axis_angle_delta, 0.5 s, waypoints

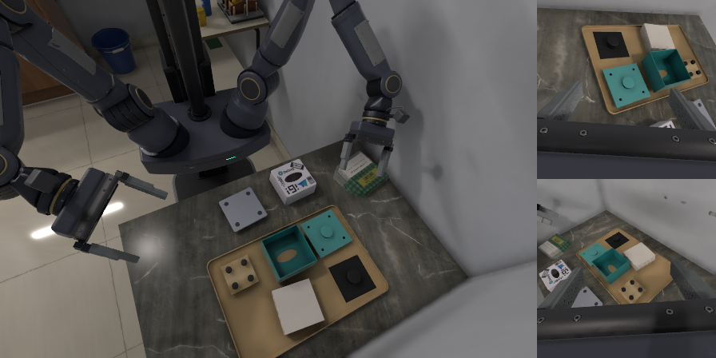R 502 -156 360, 45 77 -45, 85 -52 -4, 110. L 449 375 214, 66 -41 -63, -30 -91 28, 110. Base. Camera 728 -28 818, -47 21 -86, 33 94 5

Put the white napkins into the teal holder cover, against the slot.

right position: 10.6 5.2 -9.8; rotation: -0.88 0.08 -0.48 9.4
left position: 6.0 4.0 -11.2; rotation: 0.66 0.37 0.65 25.0
base: 0.0 0.0 0.0
